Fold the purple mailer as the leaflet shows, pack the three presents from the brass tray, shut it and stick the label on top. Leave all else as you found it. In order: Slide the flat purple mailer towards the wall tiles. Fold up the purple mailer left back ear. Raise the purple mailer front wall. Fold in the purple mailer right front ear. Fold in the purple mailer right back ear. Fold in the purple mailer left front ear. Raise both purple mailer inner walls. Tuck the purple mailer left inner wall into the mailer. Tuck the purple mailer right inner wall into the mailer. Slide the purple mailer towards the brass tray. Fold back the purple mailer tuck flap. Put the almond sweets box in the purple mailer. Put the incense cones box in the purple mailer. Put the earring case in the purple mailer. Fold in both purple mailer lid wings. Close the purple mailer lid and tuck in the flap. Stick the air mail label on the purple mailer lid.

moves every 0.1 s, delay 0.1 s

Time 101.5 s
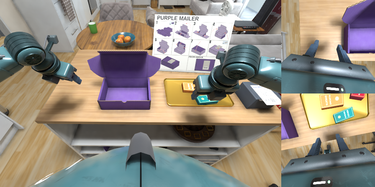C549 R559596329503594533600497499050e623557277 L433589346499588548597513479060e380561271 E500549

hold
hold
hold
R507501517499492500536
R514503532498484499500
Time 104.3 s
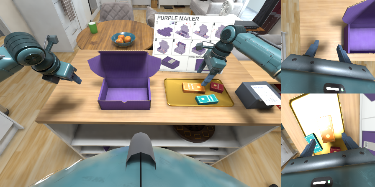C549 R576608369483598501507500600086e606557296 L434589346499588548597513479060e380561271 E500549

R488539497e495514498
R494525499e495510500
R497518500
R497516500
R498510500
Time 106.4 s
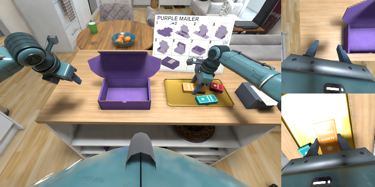C549 R571626368483598502509500600058e603564296 L433590346499588548597513479060e380561271 E500549

R495441499500515500500
R488452495499522500500
R477467490500526500500
R468479486500527500500e504494499
R460490482499527501500
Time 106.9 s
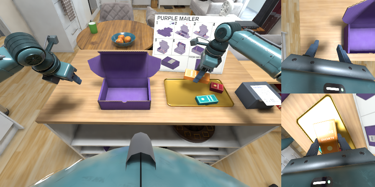C549 R568604367484599506534500594058e607556295 L433590346499588548597513479060e380561271 E500549

R458495481499526501500
R457500480499526500500
R457500481500527500500
R457500481500527501500
R458500481499527501500
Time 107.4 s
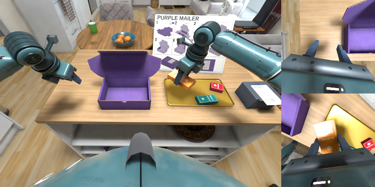C549 R545600356490599514577499564058e604558298 L433589346499588548597513479060e380561271 E500549

R458500482499527501500
R456500485499527500500
R455501491500527500500
R453500497500526500500
R447500504500519500500e449497517
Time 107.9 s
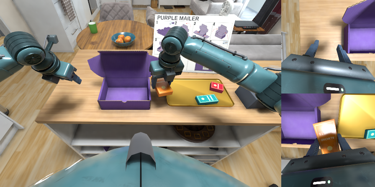C549 R522600348497599517598500520058e588561305 L433589346499588548597513479060e380561271 E500549

R441500508500510500500
R437500511500504501500
R437502512
R441512512
R448525510
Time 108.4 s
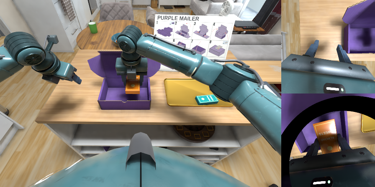C549 R491601352500599516600500501058e558559311 L434589346499588548597513479060e380561271 E500549

R467544506
R487554503e482519491
R499543502e495516494
R501524501e499509497
R500514500
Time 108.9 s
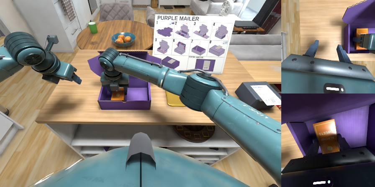C549 R476621355500599517600500501058e540564307 L434589346499588548597513479060e380561271 E500549

R500511500
R501507500
hold
hold
hold
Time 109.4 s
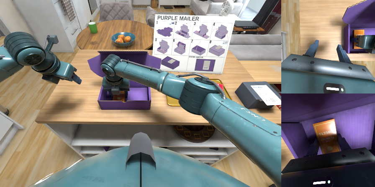C549 R476626355499599517600500501058e540566306 L433589346499588548597513479060e380561271 E500549

R500500501500500499515
R500501501
hold
R500497500
R500480500
R501461498500500500511
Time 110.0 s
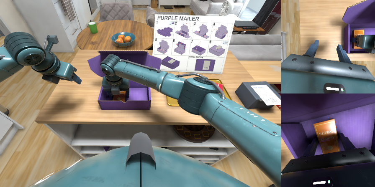C549 R476625355500599517600500501073e540566306 L433589346499588548597513479060e380561271 E500549

R503449491
R509448484
R527461482e537490509
R546476484
R559490488
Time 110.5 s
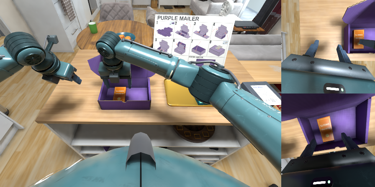C549 R481603350500598518600500501084e549559310 L434589346499588548597513479060e381561271 E500549

R561498489499502500500
R560501490499510500500
R558502491499520500500e549503489
R557501494499527499500e546494489
R557501496499531499500e543493487
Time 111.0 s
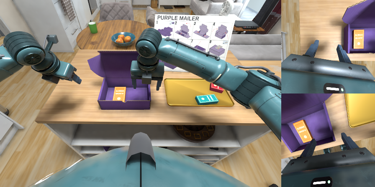C549 R511600344501598518599501487084e578562308 L433589346499588548597513479060e380561271 E500549

R557500499499532500500e540491486
R556499501500532500500e538488485
R555498503500532499500e534490484
R554498504499532499500
R555499505499532500500
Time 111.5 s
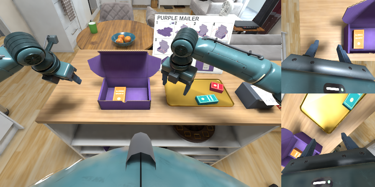C549 R541599344511598514576501436084e599557300 L433589346499588548597513479060e380561271 E500549

R555499506500531500500
R555499505500531500500
R553502505499531500500
R546515504500526500500
R535527503500519499500e511505487
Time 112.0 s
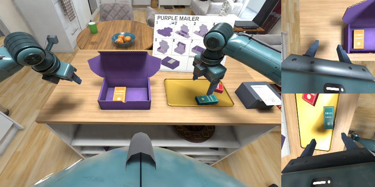C549 R570599347516599505529500404084e612557291 L433589346499588548597513479060e380561271 E500549

R520522502500510499500e506502493
hold
R500500500
hold
R501504501500500500490
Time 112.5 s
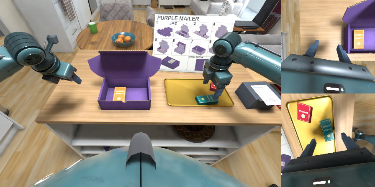C549 R579606348517598502511500401084e615558287 L433589346499588548597513479060e380561271 E500549

R507521503
R512538505
R511537504
R506525502
R502517500
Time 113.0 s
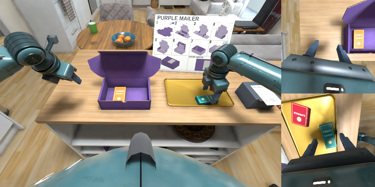C549 R583618349517598501511500401074e615562286 L433589346499588548597513479060e380561271 E500549

R502516500
R502511500
hold
hold
R500499500500500500466
hold
